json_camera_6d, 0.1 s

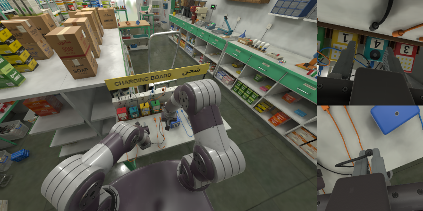R 67 121 752, 1 52 86, 100 -1 -1, 11. L -139 156 830, -26 -29 92, -95 24 -19, 50. Base. Camera 775, 0 -67 -74
{"right": {"position": [0.067, 0.121, 0.752], "rotation": [0.000, -0.857, 0.516, 1.000, -0.007, -0.012], "gripper": 0.011}, "left": {"position": [-0.139, 0.156, 0.830], "rotation": [0.165, 0.925, 0.342, -0.951, 0.241, -0.193], "gripper": 0.050}, "base": [0.000, 0.000, 0.000]}

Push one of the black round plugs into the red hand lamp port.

{"right": {"position": [0.067, 0.122, 0.752], "rotation": [0.026, -0.859, 0.511, 1.000, 0.020, -0.016], "gripper": 0.000}, "left": {"position": [-0.131, 0.156, 0.833], "rotation": [0.124, 0.935, 0.332, -0.970, 0.185, -0.160], "gripper": 0.050}, "base": [0.000, 0.000, 0.000]}
